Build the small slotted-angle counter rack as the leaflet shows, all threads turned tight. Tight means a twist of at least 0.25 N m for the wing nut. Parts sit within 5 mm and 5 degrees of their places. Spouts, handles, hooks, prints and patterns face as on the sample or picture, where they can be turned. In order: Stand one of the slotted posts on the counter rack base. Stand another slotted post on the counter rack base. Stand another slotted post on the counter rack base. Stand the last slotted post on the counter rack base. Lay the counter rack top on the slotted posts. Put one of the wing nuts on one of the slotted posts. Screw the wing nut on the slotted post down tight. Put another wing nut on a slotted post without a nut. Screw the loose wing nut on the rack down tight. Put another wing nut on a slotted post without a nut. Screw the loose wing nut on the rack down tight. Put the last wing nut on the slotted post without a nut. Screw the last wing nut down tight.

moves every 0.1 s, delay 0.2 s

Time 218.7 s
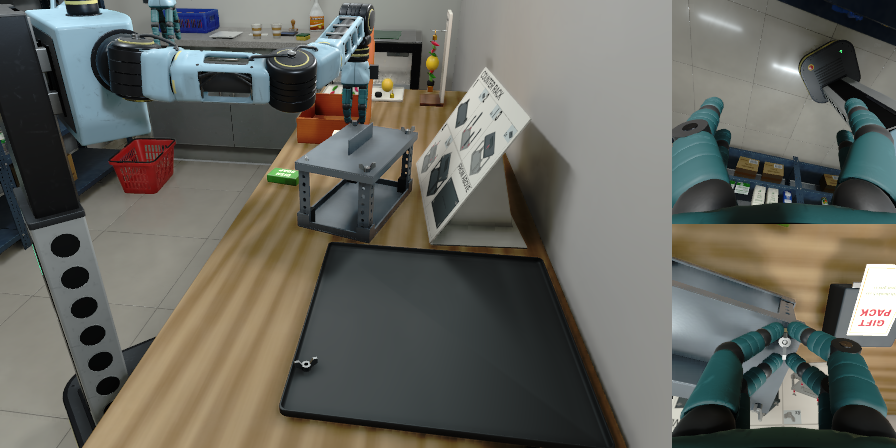C529 R511594548500600500510500599003t518492631i519511631m481509631r481491631e479557481 L383561617500600500514500401111t519566631i519434631m481434631r481566631e312532633

R503496503500432500500
R501499504500430500500
R499499505500429499500
R497499505500430499500
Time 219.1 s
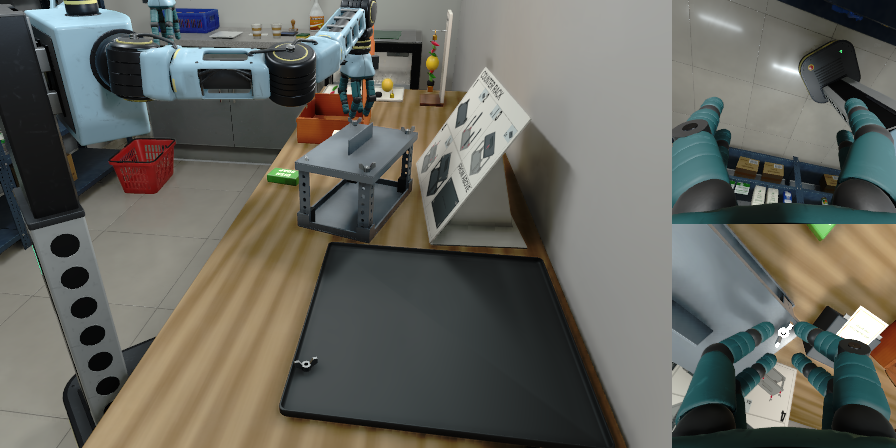C529 R512591549500600500452499588018t518484631i519517631m481516631r481484631e479555482 L382561617500600500514500401111t519566631i519434631m481434631r481566631e312532633

R495499505500430499500
R493500504500430500500
R491500503500429500500
R490500501500429500500
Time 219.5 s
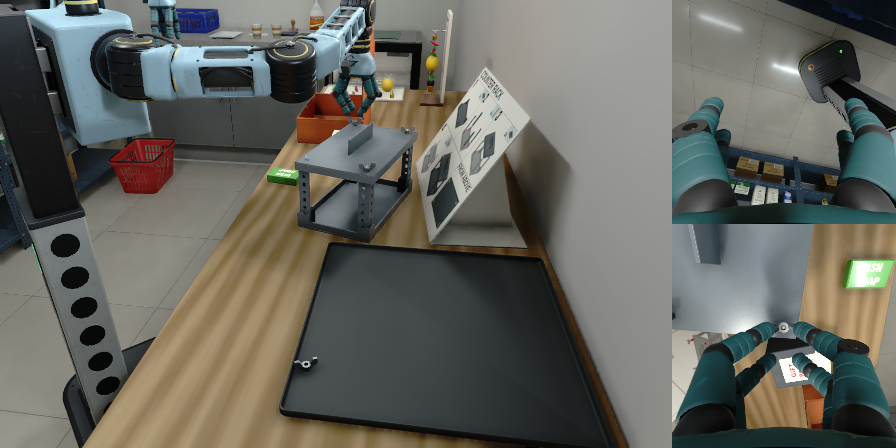C529 R512591551500600500403500524017t518484631i519516631m481516631r481484631e479554484 L382561617500600500514500401111t519566631i519434631m481434631r481566631e312532633

R489499498500429500500
R490499494500430500500
R492499491500430500500
R494500489501430500500
